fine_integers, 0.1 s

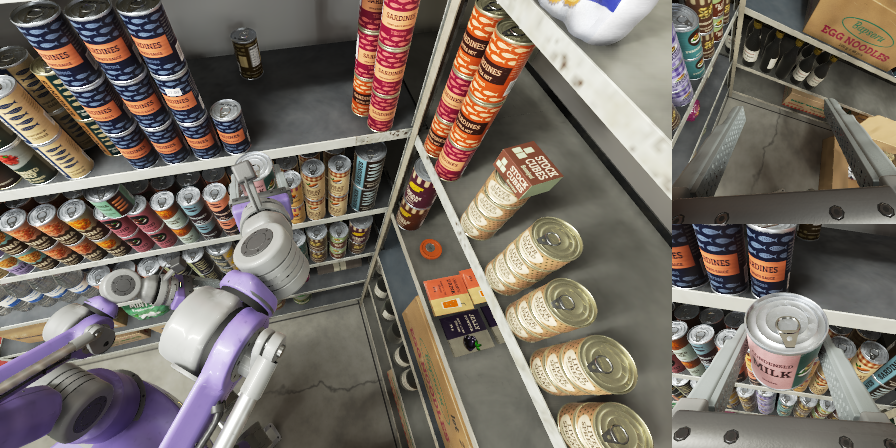R 492 141 335, 43 80 -43, 88 -47 0, 63. L 325 141 -8, 61 -48 -63, -27 -87 41, 80. Camera 332 -203 793, 36 33 -87, 70 -71 2
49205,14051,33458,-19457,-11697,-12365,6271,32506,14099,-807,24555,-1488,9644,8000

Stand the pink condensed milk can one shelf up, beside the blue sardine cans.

53168,13287,35493,-19362,-11661,-12396,5272,32512,14095,-812,24556,-1489,9639,8000
